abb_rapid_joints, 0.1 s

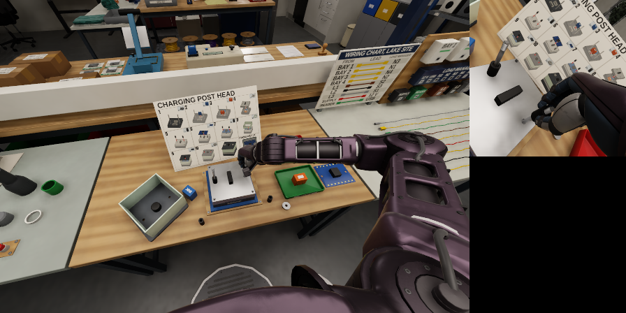R joints 71 56 -94 122 37 -58 62, 464 -134 138, 1 0 -100, 94 33 1, 9, tips 13 27 104, 21 48 105, 5 49 105, -8 34 53, -17 33 48. Torso joints 728. Base. Head -13 52. Camera 125 -19 643, 61 -13 -78, -22 -98 0
MoveAbsJ [71.2,56.0,-94.0,122.0,37.3,-57.7,61.7], vmax, fine, tool0;
g_MoveTo 9.3;
Set_thumb [13.0,26.8,104.3];
Set_index [20.5,48.4,105.4];
Set_middle [5.3,48.9,105.4];
Set_ring [-7.9,34.1,52.8];
Set_little [-17.4,33.2,47.5];
Set_torso [728.0];
Set_base [0.0,0.0,0.0];
Set_head [-12.7,51.5];

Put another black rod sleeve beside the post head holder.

MoveAbsJ [77.4,57.4,-90.9,125.7,46.3,-62.7,58.8], vmax, fine, tool0;
g_MoveTo 0.0;
Set_thumb [14.0,41.5,99.5];
Set_index [18.2,39.9,102.7];
Set_middle [5.0,40.1,101.5];
Set_ring [-7.9,34.1,50.8];
Set_little [-17.6,33.2,46.0];
Set_base [0.1,-0.1,0.0];
